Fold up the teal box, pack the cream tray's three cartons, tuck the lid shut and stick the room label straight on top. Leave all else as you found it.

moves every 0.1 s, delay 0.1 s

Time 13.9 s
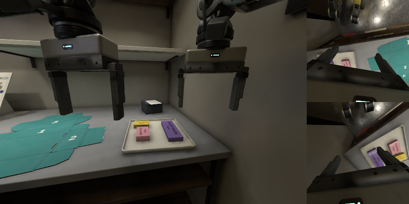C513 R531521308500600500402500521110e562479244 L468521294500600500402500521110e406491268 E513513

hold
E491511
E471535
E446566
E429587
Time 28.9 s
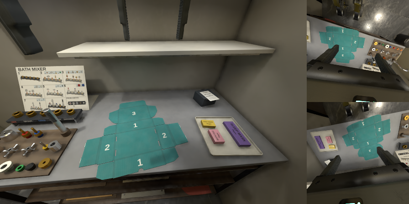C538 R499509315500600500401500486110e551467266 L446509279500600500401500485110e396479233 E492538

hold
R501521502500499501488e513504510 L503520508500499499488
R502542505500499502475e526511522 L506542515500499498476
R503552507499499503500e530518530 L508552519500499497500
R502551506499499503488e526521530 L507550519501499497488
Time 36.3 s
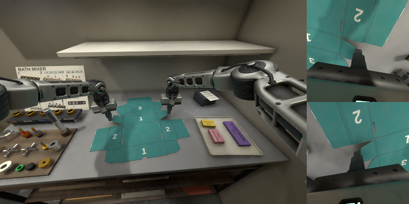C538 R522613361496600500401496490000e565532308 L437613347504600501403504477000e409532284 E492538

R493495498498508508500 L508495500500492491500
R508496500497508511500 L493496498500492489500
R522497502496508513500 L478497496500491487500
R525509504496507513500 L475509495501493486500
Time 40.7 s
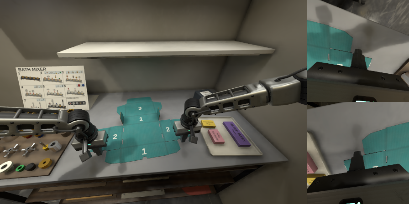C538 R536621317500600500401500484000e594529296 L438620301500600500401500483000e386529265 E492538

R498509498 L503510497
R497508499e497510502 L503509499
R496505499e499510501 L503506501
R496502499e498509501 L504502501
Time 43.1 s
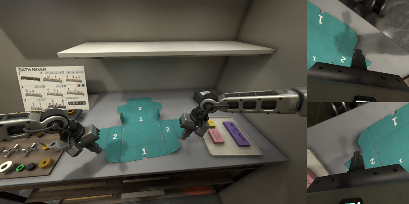C538 R535614316469595495405469509000e609535284 L440614300531595505414530460000e376533250 E492538

R494519499499500503500 L506519501e504505508
R491505499500499501500e493501507 L508505502
R487491499501498500500e494493507 L513492503501502500500
R483484497502497500500 L517484503502504500500
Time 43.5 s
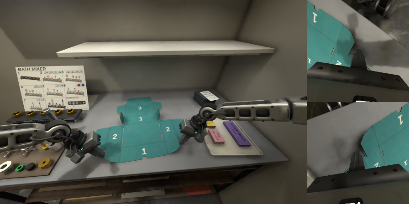C538 R533623316463593493407464510000e608539285 L441623300537593506416536459000e377536251 E492538

R479481497502495500500 L521481504502506501500
R474482496502494501500 L526481505502506501500
R471486496502493501500 L529486506502506500500
R469492495503493500500 L532491506503507500500
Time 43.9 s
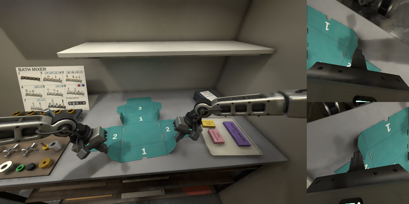C538 R524615315463593494407463503000e604536289 L450615302536593506413536466000e380533256 E492538

R467500495503493500500 L532500506503508500500
R468507495503492501500e475502518 L531508506503508500500
R474514496503492501500 L526515505503507500500
R480518498503493501500 L520518504503507501500
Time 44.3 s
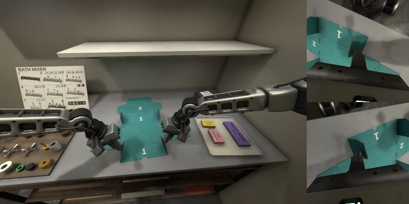C538 R511615312463593493408463491000e595536296 L463615304537593506410537478000e387534266 E492538

R487517498 L512517502
R493514499 L507513501
R498509499 L503509500
R501502500 L500502500
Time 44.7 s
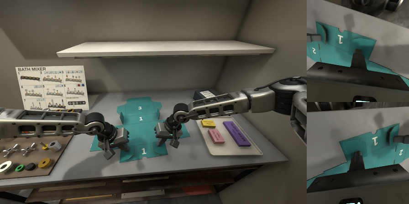C538 R505621312463593494409462485000e589539300 L469621305536593506408537484000e392538272 E492538

R506485501 L494485499
R513466502 L487466498
R522455504 L478455497e479475476
R527459507500500499510e526478482 L472459495501500500510e479477473
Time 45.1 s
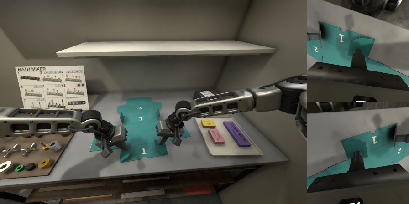C538 R507615312463593494409462485000e592536298 L467615305536593506408537484000e389534269 E492538

R518475518500500496508 L480476496506499504508
R503491530500500493500 L493492497511498509511
R495500535499500491505 L501502498514497511500
R494501536499500491511 L502501498515497511508
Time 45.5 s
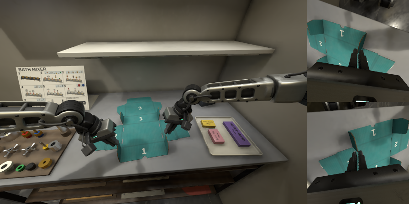C538 R514603320468594494407467485006e595530296 L459604303531594515406533486009e384527262 E492538

R494499536500500491500 L501500497515497511500
R494499536500500491506 L501500498515497511505
R495500536500500491500 L501500499514496511500
R495501535500501491505e464499512 L501499498514496510506
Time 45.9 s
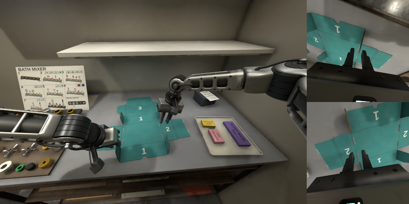C538 R512603335481598493403480485023e582529303 L460604302514592536403520488022e387526266 E492538

R495500536501501491500e461500511 L502499498515497510500
R494499536501500491506e458502509 L502499498515497511506
R495500536500500491500 L501499498515497511500
R495499534500501492500 L501498497514497510500
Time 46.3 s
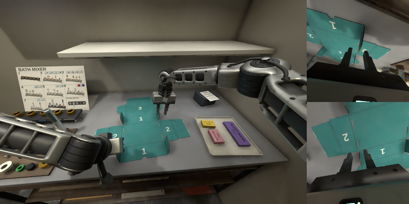C538 R509603350494600493401493485034e565530308 L460604302498583555401507485034e396529275 E492538

R497499521 L501498498509498506500
R499500508501500498500
hold
hold
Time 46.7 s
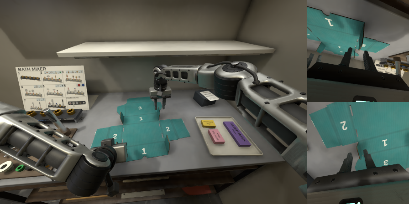C538 R508603359501600492401500486034e552533309 L461603301489574566401500483034e403532281 E492538

L499509501
L500518502
L500523502
L500521501
